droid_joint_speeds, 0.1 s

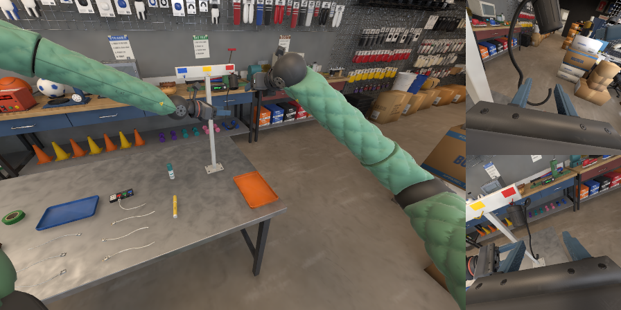R joints 73 21 -52 110 -142 76 46, 842 92 485, 78 47 -42, 48 -87 -9, 75. L joints -41 132 27 115 -65 -16 -2, 845 228 383, 71 -65 -26, -67 -74 0, 45. Torso joints 699. Camera 150 24 655, 80 19 -57, 23 -97 0

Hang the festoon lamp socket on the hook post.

[0.00, 0.00, 0.00, 0.01, 0.00, 0.00, 0.00, 0.32, 0.17, -0.13, -0.11, 0.11, -0.13, 0.06, 0.09, 0.59, 0.002]
